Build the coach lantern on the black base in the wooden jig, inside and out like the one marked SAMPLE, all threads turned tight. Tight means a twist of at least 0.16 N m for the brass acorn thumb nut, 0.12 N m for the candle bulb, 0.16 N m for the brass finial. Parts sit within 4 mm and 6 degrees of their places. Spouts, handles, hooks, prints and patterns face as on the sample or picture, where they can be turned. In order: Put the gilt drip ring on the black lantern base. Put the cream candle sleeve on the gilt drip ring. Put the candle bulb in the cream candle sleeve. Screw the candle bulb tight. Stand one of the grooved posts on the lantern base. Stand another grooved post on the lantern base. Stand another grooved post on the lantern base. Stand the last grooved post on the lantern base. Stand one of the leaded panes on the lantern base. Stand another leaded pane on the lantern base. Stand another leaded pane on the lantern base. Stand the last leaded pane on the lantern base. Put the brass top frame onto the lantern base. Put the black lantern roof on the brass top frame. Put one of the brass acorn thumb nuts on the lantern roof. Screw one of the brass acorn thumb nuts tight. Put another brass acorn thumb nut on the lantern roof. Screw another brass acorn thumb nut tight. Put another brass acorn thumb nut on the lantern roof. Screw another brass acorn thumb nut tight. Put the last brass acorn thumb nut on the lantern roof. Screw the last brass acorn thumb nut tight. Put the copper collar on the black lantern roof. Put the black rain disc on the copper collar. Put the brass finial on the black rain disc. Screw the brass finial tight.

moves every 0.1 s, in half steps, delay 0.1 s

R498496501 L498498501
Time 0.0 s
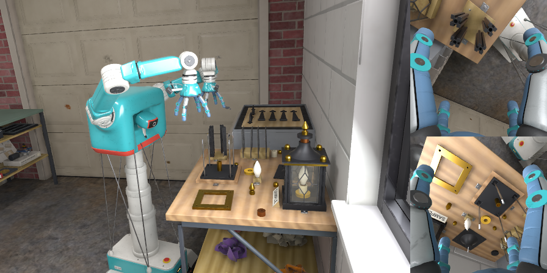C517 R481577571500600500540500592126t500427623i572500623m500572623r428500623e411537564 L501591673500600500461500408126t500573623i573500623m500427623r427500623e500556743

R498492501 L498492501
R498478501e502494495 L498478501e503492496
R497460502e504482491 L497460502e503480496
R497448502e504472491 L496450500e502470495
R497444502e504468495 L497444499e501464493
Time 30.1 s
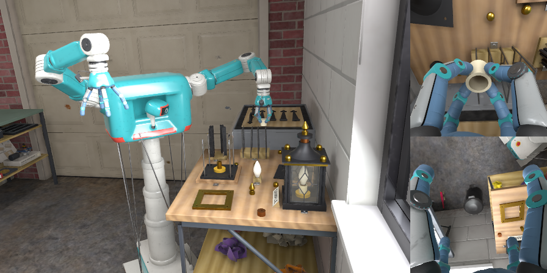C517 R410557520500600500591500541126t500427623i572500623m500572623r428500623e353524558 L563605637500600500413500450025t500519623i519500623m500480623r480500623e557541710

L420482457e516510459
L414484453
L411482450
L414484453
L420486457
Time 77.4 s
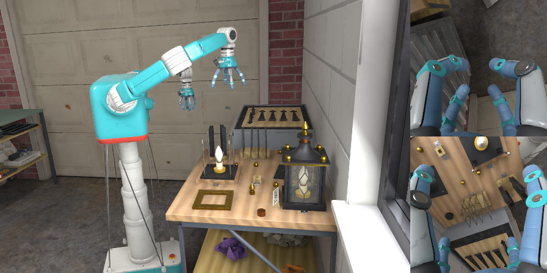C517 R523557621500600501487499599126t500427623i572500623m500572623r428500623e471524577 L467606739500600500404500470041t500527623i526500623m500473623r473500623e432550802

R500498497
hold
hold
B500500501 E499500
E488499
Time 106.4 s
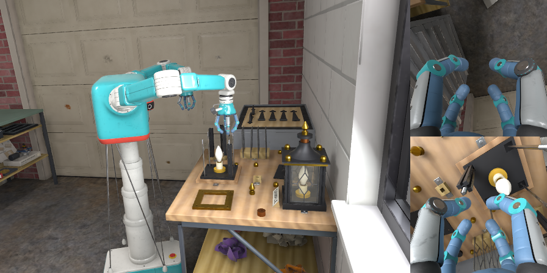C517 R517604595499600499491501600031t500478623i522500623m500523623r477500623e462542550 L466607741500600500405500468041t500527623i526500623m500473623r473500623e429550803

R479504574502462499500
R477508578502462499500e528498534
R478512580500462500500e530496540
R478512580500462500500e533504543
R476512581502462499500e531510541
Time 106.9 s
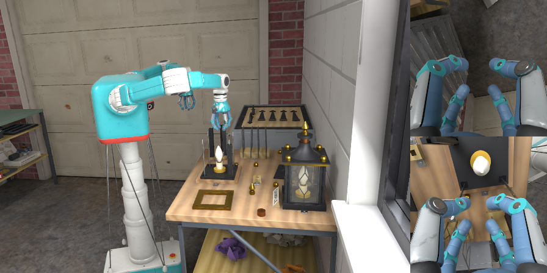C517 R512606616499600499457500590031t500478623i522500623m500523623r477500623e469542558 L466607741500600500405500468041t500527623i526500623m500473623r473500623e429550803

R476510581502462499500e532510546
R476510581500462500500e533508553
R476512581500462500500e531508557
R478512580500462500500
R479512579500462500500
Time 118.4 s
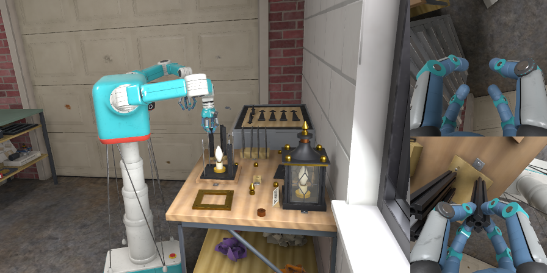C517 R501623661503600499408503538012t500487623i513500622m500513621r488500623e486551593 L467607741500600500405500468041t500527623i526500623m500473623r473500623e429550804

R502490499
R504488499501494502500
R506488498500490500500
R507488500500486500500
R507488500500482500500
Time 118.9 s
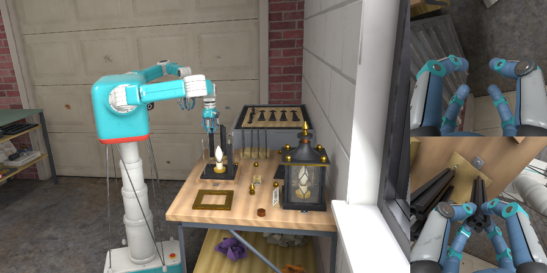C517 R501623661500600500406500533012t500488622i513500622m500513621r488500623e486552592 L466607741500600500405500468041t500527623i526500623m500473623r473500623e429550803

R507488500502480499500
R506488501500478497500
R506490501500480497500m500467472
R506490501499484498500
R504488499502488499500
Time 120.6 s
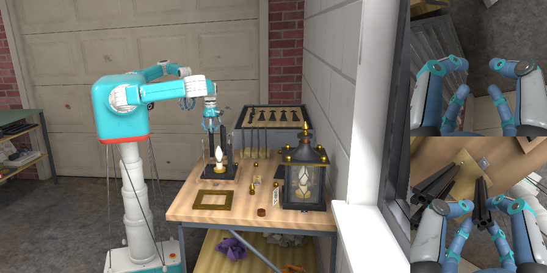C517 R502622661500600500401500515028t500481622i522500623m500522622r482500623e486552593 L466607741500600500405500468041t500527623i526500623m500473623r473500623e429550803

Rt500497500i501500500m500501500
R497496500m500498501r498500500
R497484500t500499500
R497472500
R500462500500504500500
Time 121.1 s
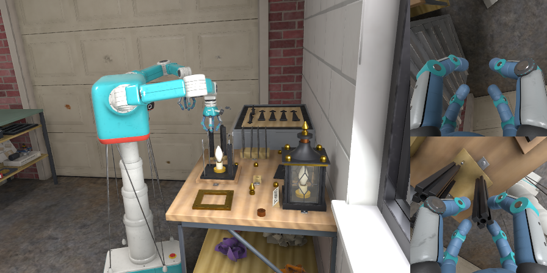C517 R502620661500600500401500515034t500477623i524500623m500524623r477500623e486552592 L466607741500600500405500468041t500527623i526500623m500473623r473500623e429550803

R506458501500508500500m500499500
R522466503500518500500
R539480505500526500500
R553494510500532500500
R558502511500532500500
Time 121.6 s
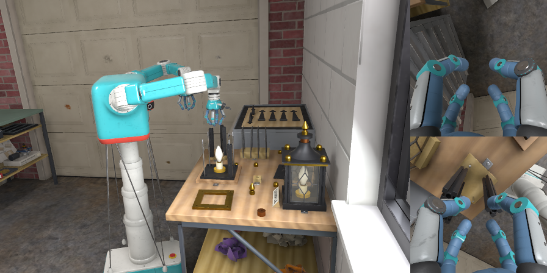C517 R509613662500600500404500530033t500477623i524500623m500523623r477500623e485548594 L466607741500600500405500468041t500527623i526500623m500473623r473500623e429550803

R546504508500526500500
R531502504500520500500
R514500502
R503498500
R500498500
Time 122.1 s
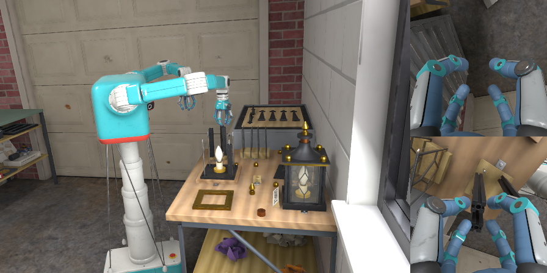C517 R518614664500600500411500546033t500477623i524500623m500523623r477500623e486550599 L466607741500600500405500468041t500527623i526500623m500473623r473500623e429550803

hold
R497500500
R497510500
R500520500500502500500
R500528500
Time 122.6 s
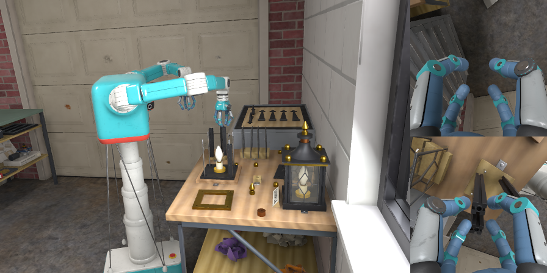C517 R518616664500600500411500546033t500477623i524500623m500523623r477500623e486551600 L466607741500600500405500468041t500527623i526500623m500473623r473500623e429550803

R497528500
R497524500
R497516500499502498500
hold
R498500501
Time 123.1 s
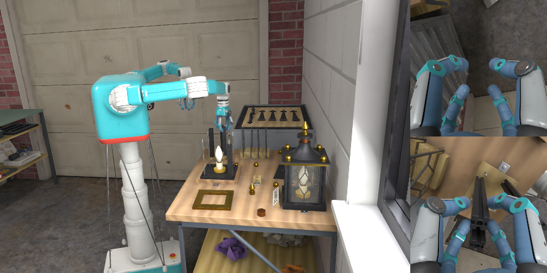C517 R518622663500600500412500548033t500477623i524500623m500523623r477500623e487555600 L466607741500600500405500468041t500527623i526500623m500473623r473500623e429550803

hold
hold
Rt500504500i496500500m500496500r503500500
Rt500505500m500495500r504500500
Rt500505500i496500500m500495500r504500500
Rt500505500i495500500m500495500r504500500
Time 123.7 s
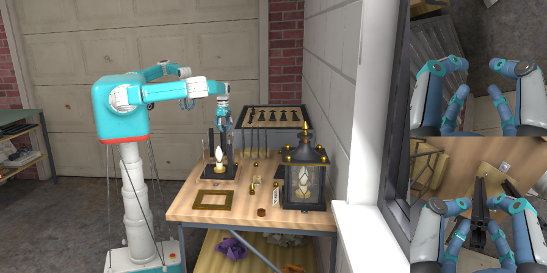C517 R518623664500600500412500548028t500480623i521500623m500521623r479500623e487555600 L466607741500600500405500468041t500527623i526500623m500473623r473500623e429550803

Rt500505500m500494500r504500500
Rt500505500i495500500m500496500r504500500
Rt500499500i495500500m500500499r504500500
Ri495500500r505500500
Rt500506497i494500497m500491496r506500497
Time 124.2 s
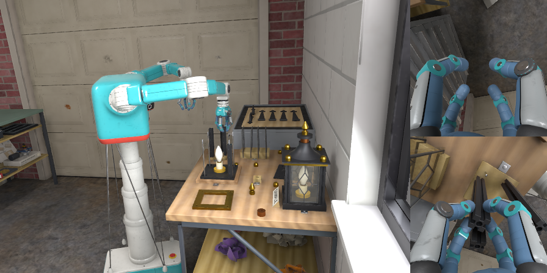C517 R518622664500600500412500548020t500484624i516500624m500517624r483500623e487555600 L466607741500600500405500468041t500527623i526500623m500473623r473500623e429550803

Rt500515493i482500490m500479490r518500490
Rt500522488i473500481m500470482r527500481
Rt500521487i472500479m500470479r528500479
R497496500i473500480m500471480r527500481
hold
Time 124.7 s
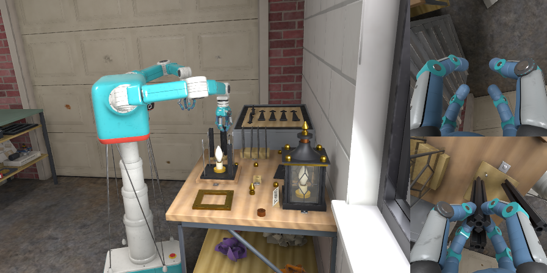C517 R518623664500600500412500548012t500487622i513500622m500513622r487500622e487555600 L466607741500600500405500468041t500527623i526500623m500473623r473500623e429550803

Ri474500481
hold
R497494500
R497480500
R497464500
R499454498
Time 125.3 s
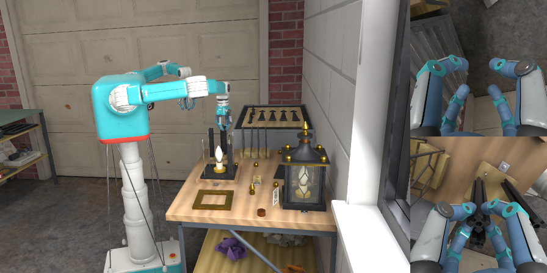C517 R518620664500600500412501548012t500487622i513500622m500513622r487500622e487554600 L466607741500600500405500468041t500527623i526500623m500473623r473500623e429550803

R497446500500498500500
R497428500500496500500
R497414500500496500500
R498412497500494500500
R495420494500494500500
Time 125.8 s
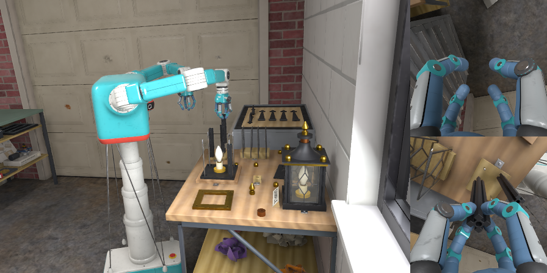C517 R518603663500600500411500546012t500487622i513500622m500513622r487500622e485546599 L466607741500600500405500468041t500527623i526500623m500473623r473500623e429550803

R493428488500494500500
R491432482500494500500t500521486i474500482m500471479r526500482
R489436478500494500500
R487442472500494500500
R486448468500494500500
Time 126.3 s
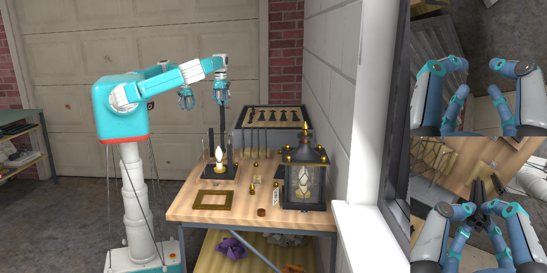C517 R516585659500600500409500540012t500487622i513500622m500513622r487500622e483537596 L466607741500600500405500468041t500527623i526500623m500473623r473500623e429550803

R483456465500494500500
R481460459500494500500
R480464455500494500500
R478470449498494501500
R476476445498494501500
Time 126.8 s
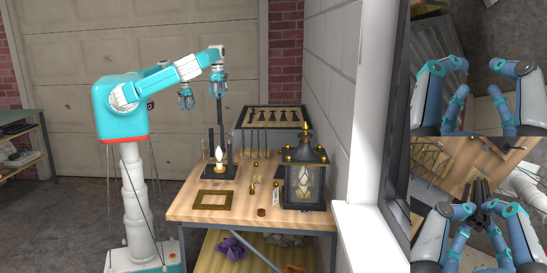C517 R512575649500600500406500535012t500487622i513500622m500513622r487500622e479532586 L466607741500600500405500468041t500527623i526500623m500473623r473500623e429550803

R474482439500494500500
R472486433500494500500i475499483r525499483e470492435
R467492424500494500500e464494429
R465496418500494500500
R461498409500496500500
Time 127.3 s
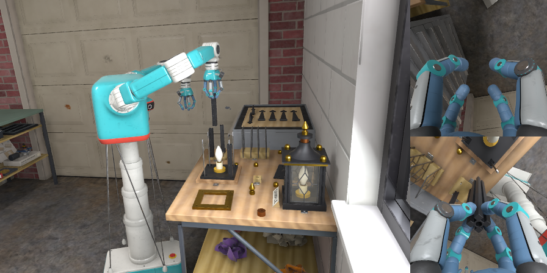C517 R505572631501600500404500530012t500487622i513500622m500513622r487500622e472530570 L466607741500600500405500468041t500527623i526500623m500473623r473500623e429550803

R459500403500494500500
R458500399498494501500
R459500400498494501500
R462500411500494500500
R467500424500494500500
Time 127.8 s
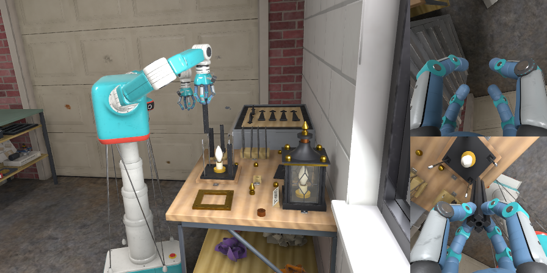C517 R494573605500600500403500525012t500487622i513500622m500513622r487500622e456532548 L466607741500600500405500468041t500527623i526500623m500473623r473500623e429550803

R476498445
R485498467498496501500
R493498485
hold
Rt500522485i475499483m500470478r525499483
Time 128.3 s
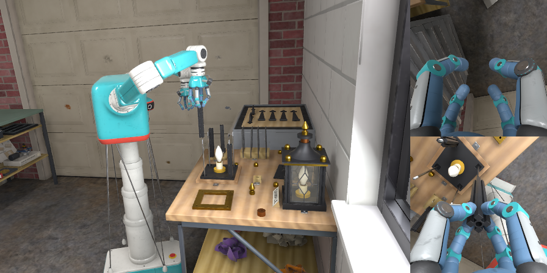C517 R490573594500600500402500521012t500487622i513500622m500513622r487500622e445534540 L466607741500600500405500468041t500527623i526500623m500473623r473500623e429550803

Ri475499484r525499484
Ri475499484r525499484
R499502498i475499484r525499484
R502510499500502500500i475499483r525499483
R502512499i475499483r525499483
R499510498i475499483r525499483
R497508500i475499483r525499483
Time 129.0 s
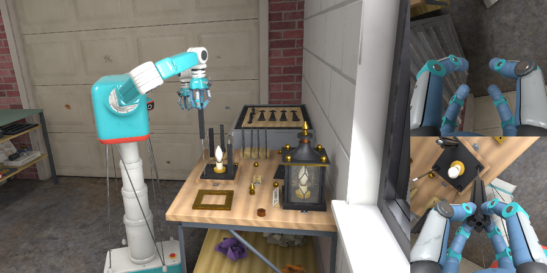C517 R490575594500600500402500522012t500487622i513500622m500513622r487500622e445534539 L466607741500600500405500468041t500527623i526500623m500473623r473500623e429550803

R497508500i475499484r525499484
R500508500i475499484r525499484
R500508500i475499484r525499484
Ri475499483m500470477r525499484
Ri475498483r525499484
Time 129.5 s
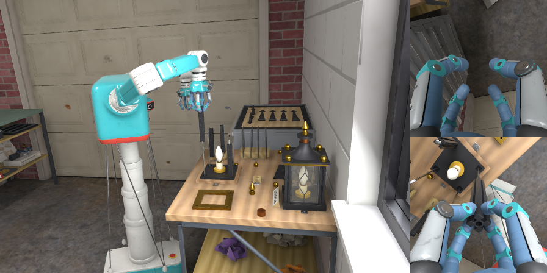C517 R491578594500600500402500522012t500487622i513500622m500513622r487500622e445535539 L466607741500600500405500468041t500527623i526500623m500473623r473500623e429550803

Ri475498484r525498484
Ri475498484r525498484
R497500500i475498484r525498484
R497510500i475498484r525498484
R498522501499500498500i475498484r525498484
R498536501i475498484r525498484
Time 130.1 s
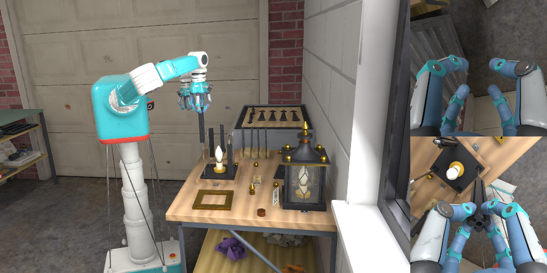C517 R490580594500600499402500522012t500487622i513500622m500513622r487500622e445536539 L466607741500600500405500468041t500527623i526500623m500473623r473500623e429550803

R497550502i475498484r525498484e500506497
R498562501i475498484r525498484
R498566501i475498484r525498484
R497568500i475498484r525498484
R498566501i475498484r524498484
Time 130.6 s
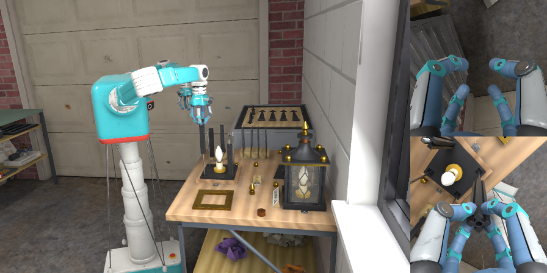C517 R490594594501600499402501522012t500487622i513500622m500513622r487500622e446538538 L466607741500600500405500468041t500527623i526500623m500473623r473500623e429550803

R498566501i475498484r524498484
R500564500i475498484r524498484
R499556498i476498484r524498484
R497548500i476498484r524498484
R498536501502500496500t500522484i476498483r524498484
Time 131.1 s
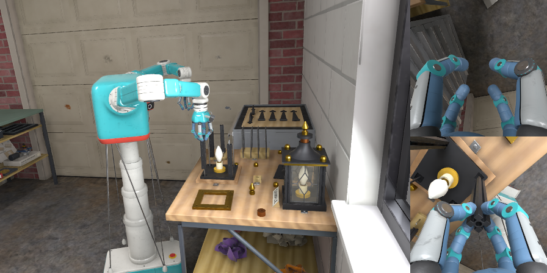C517 R490612594501600499402501522012t500487622i513500622m500513622r487500622e448544538 L466607741500600500405500468041t500527623i526500623m500473623r473500623e429550803

R498526501504500495500i476498483r524498484
R497516500i476498483r524498484
R499508498i476498484r524498484
R500502500497496502500i476498484r524498484
R500500500495494506500i476498485r524498485e516500511
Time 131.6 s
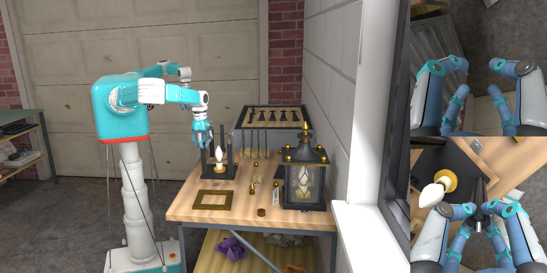C517 R490620594503600500403503522012t500488622i513500622m500513622r487500622e449546537 L466607741500600500405500468041t500527623i526500623m500473623r473500623e429550803

R500500500495504506500i476498485r524498485
R500500500498512504500i476498485r524498485
R499500498500502503500t500522485i476498484m500470476r524498484
R499498498498490501500i476498484r524498484
R498496501497498502500i476498484r524498484
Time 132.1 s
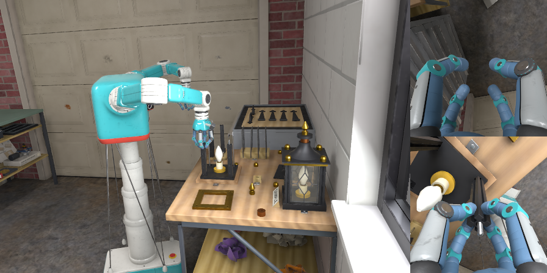C517 R490620594498600498403499523012t500488622i513500622m500513622r487500622e451547539 L466607741500600500405500468041t500527623i526500623m500473623r473500623e429550803

R498496501498510501500i476498484r524498484
R500496500498502501500i476498484r524498485
R499496498500490503500i476498484r524498485
R500496500500498503500i476498484m500469476r524498485
R498498501498510501500i476498484r524498485
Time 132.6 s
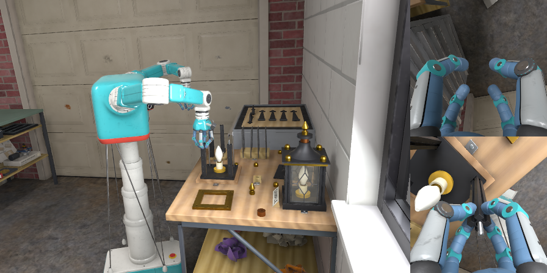C517 R490620594497600496402498521012t500488622i513500622m500513622r487500622e452547540 L466607741500600500405500468041t500527623i526500623m500473623r473500623e429550803

R497500500502506496500i476498484r524498485
R497502500506498491500i476498484r524498485
R497502500506496491500i476498484r524498485
Ri476498484r524498485
Ri476498485r524498485
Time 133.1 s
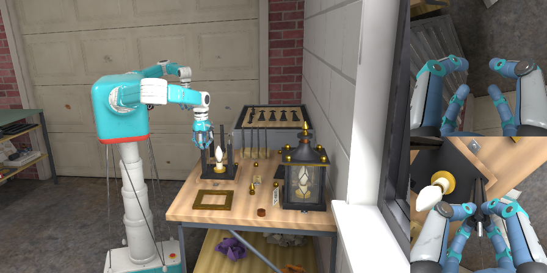C517 R490621594501600499403501523012t500488622i513500622m500513622r487500622e450547538 L466607741500600500405500468041t500527623i526500623m500473623r473500623e429550803

Ri476498485r524498485
Rt500517489i481498489m500475483r519498489
Rt500506497i493499497m500491496r507499497
Rt500499500i501500500m500501500r499500500
Rt500498500i502500500m500502500r498500500
Rt500497500i503500500m500503500r497500500
Rt500497499i503500499m500503499r496500499
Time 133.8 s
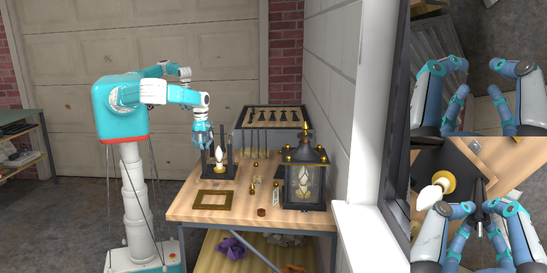C517 R490621594501600499403501522017t500485623i515500623m500515623r485500623e450547538 L466607741500600500405500468041t500527623i526500623m500473623r473500623e429550803

Rt500494500i507500500m500506500r494500500
Ri506500500
Rt500496501r496500501
hold
R499496498m500501501
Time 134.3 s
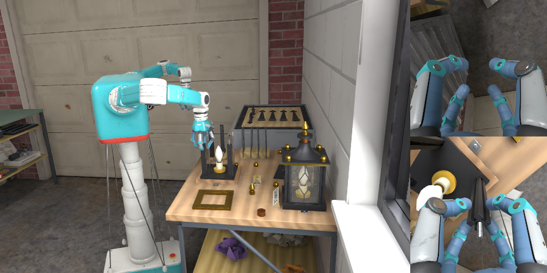C517 R490621594501600499403501522029t500478623i522500623m500521623r478500623e450547538 L466607741500600500405500468041t500527623i526500623m500473623r473500623e429550803

R499484498
R500468500t500499500
R500452503500498500500
R498446504500496500500
R501446512500496500500
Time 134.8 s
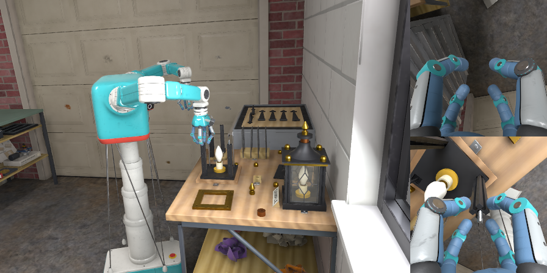C517 R491614595501600499402501522031t500477623i522500623m500522623r478500623e449545538 L466607741500600500405500468041t500527623i526500623m500473623r473500623e429550803

R505450519500494500500e510482513
R507458530500492500500
R512468539500492500500
R515482549500492500500
R518494559500492500500
